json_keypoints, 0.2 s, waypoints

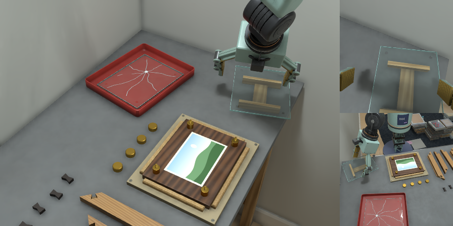R 706 -469 70, 15 -48 -87, -96 -28 -1, 176. Camera 456 507 808, 35 -65 -68, -87 -49 2
{"arm": {"points": [688.5, -411.7, 174.2, 800.0, -441.2, 70.9, 612.0, -496.5, 69.5]}}

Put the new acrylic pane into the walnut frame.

{"arm": {"points": [658.1, -420.6, 172.1, 769.6, -447.9, 68.1, 583.0, -507.8, 68.5]}}
